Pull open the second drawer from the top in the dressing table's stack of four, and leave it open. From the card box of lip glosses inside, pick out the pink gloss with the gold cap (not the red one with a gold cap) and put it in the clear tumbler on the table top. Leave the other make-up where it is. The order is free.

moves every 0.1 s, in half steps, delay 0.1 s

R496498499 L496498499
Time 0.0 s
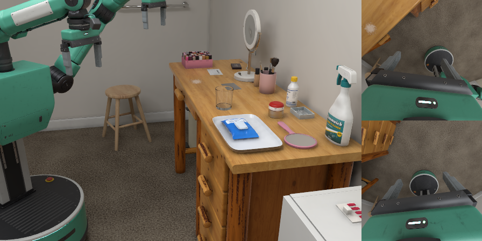C523 R423577536499600500443499418110e335553548 L471562660500600499443499418110e405549712

L497506495500506500500
L498518486500516500500e522518505
L498532478500528500500e537532509
R498500500 L499544473500534502500e544542511
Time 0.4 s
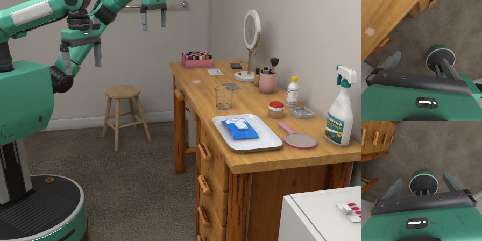C523 R423577536499600500443499418110e335553548 L471565658500600499436499423110e407550712

L500548469500538500500e546544509
L500548469500540500500e536536505
L500548469500540498500
L500548469499538496500
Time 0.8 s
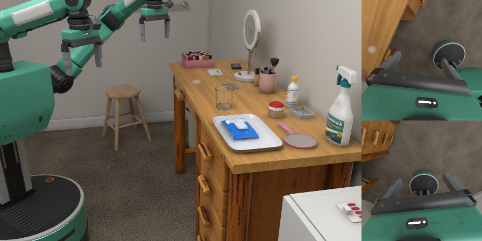C523 R423577536499600500443499418110e335553548 L472576652500600500417500444110e415559715

L502550467499538494500
L504554468500538494500
L506556467500538492500e515520502
L506556467499536488500e514518505
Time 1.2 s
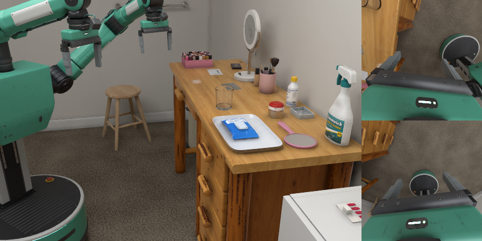C523 R423577536499600500443499418110e335553548 L473587645504600499405504470110e419564716

L506556467498536486500e515522509
L508560467496536484494e517524510
L512562464496534483500e517528510
L513564462495532479492e526544512
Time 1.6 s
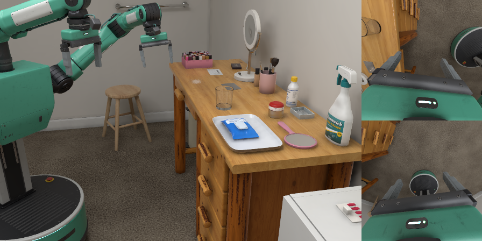C523 R423577536499600500443499418110e335552548 L475600638514599495401514496104e422568718

L512564460492532477500e530552513
L514566459490530478495e523546517
L514566459488528476500e518538514
L515568455485526475495e516538514
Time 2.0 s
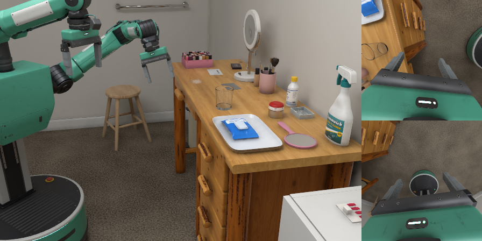C523 R423577536499600500443499418110e335553548 L479615629528595485406531517094e427577721

L517572452483524475500e518540512
L518576450481524474493e517542510
L519582446479520474500
L521588443479514474494
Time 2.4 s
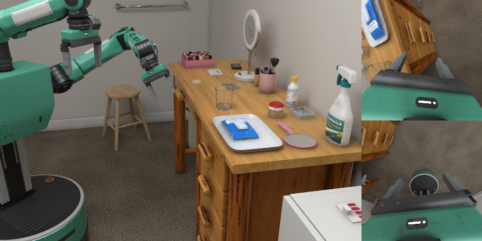C523 R423577536499600500443499418110e335553548 L483631619541585467418550527082e430585725

L523592443479506474500e529550484
L522594447481500476493e534558473
L522596455488492478500
L524600463495486479494
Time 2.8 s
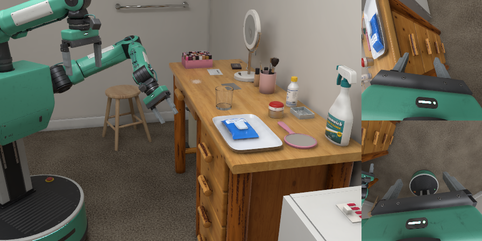C523 R423577536499600500443499418110e335553548 L488651607554571455429567522069e436596722

L525602469498484476500
L525604477501482471494
L527602483502478468500e533562426
L528602487502478467495e529562418
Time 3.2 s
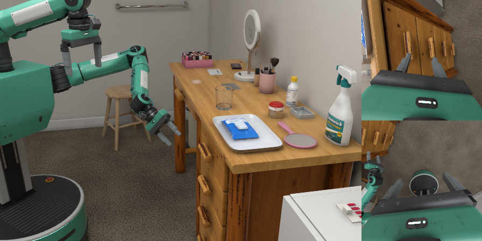C523 R423577536499600500443499418110e335553548 L493673601571560462441579514057e443606710

L526600487501480465500
L526598489501482463500
L527596491499484463500
L529594491499484463500e501616432
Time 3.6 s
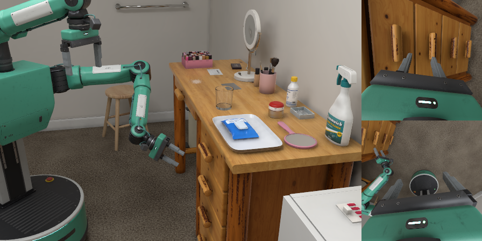C523 R423577536499600500443499418110e335553548 L499695598588540473461592507052e448622694

L527590493497486464500e493616432
L528588495497486464500e485602425
L524568496496490470500
L516546498497492480500
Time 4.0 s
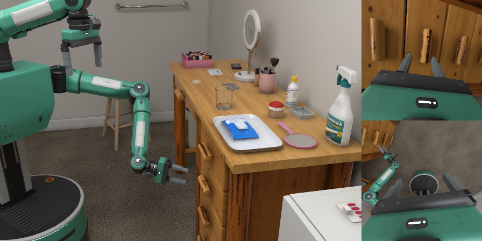C523 R423577536499600500443499418110e335552548 L505715597597516482484599503052e447644679

L509522502499496488500
L502508500
hold
hold
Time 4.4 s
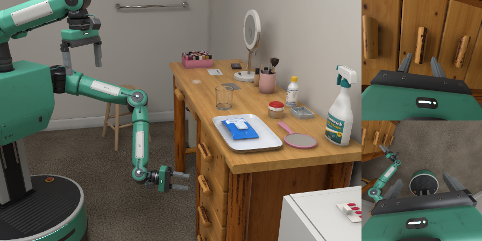C523 R423577536499600500443499418110e335553549 L507720597598508484492600501052e444653673

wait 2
L500496500
L500494500
hold
L498494500
L498496500
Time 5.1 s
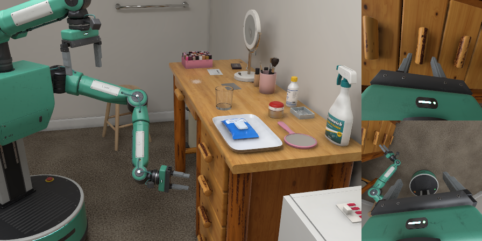C523 R423577536499600500443499418110e335553548 L507720597598509484492600502052e445652673

hold
L502498500
L518498498
L536498495
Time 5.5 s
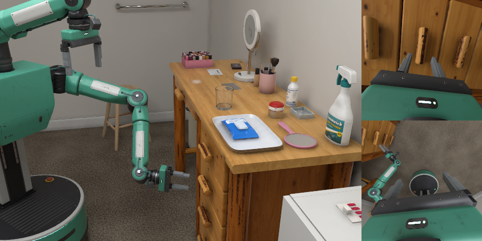C523 R423577536499600500443499418110e335553548 L508720597598509484492600502052e445652673

L558500493
L570500492
L564500492
L548500494
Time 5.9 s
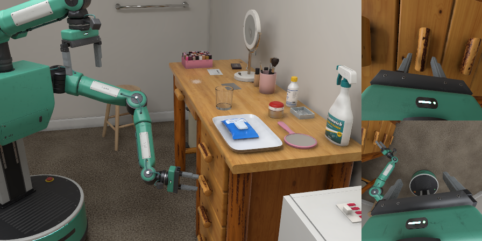C523 R423577536499600500443499418110e335553549 L519720596598508484492600502052e444654671

L530500495
L516498498500500500460
L506498499500500500460
L502494500500500500461
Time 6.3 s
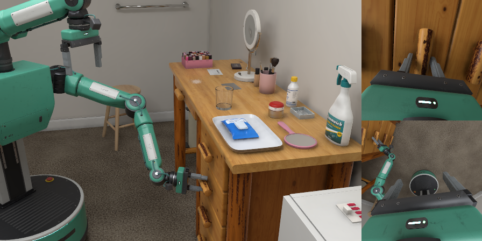C523 R423577536499600500443499418110e335553549 L527721595598509484491600502039e443656667

hold
L498492499
L489492497
L472492495
L448492490
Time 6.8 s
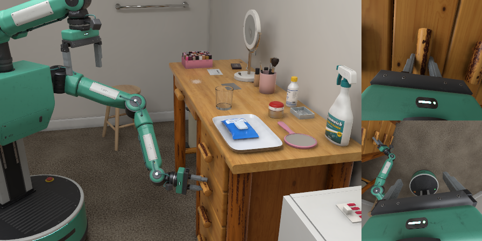C523 R423577536499600500443499418110e335553549 L527721594598509484491600501036e443656668

L422494487
L394494481
L388494481502500500500
R498500499 L395494483
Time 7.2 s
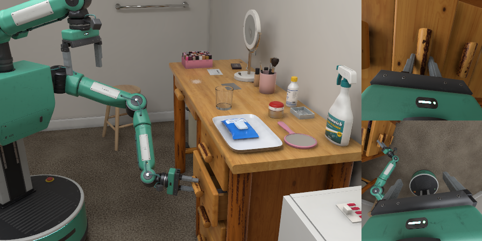C523 R423577536499600500443499418110e335552548 L514721592598509484491600500036e443656670

L397494483
R496498501 L395496483
L393496486
L393496486
